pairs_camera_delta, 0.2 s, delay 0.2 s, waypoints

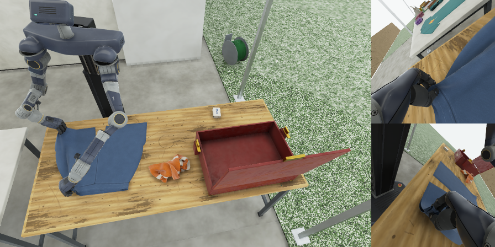R -808 38 1443, -3 60 80, 99 -6 8, 0, tips 17 48 121, 21 61 126, 4 56 124, -12 52 122, -28 55 109. L -628 359 1235, -2 61 79, 95 -23 21, 0, tips 21 -48 121, 23 -63 126, 4 -55 124, -12 -53 122, -28 -54 109. Base. Camera 1262, 3 -60 -80

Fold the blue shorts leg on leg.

R: position x=+22 y=-27 z=-31 rotation rx=+0.1 ry=+0.8 rz=-0.6 thumb thumb_x=+3 thumb_y=+30 thumb_z=-19 index index_x=-2 index_y=-27 index_z=-12 middle middle_x=+0 middle_y=-9 middle_z=-4 ring ring_x=+0 ring_y=+0 ring_z=+0 little little_x=+0 little_y=+0 little_z=+0 | L: position x=+10 y=-12 z=-14 rotation rx=-0.3 ry=-0.9 rz=+0.6 thumb thumb_x=+0 thumb_y=-30 thumb_z=-19 index index_x=-3 index_y=+28 index_z=-12 middle middle_x=+1 middle_y=+9 middle_z=-4 ring ring_x=-1 ring_y=+1 ring_z=+0 little little_x=+0 little_y=+0 little_z=+0 | base forward=+0 left=+0 turn_left=+0.0
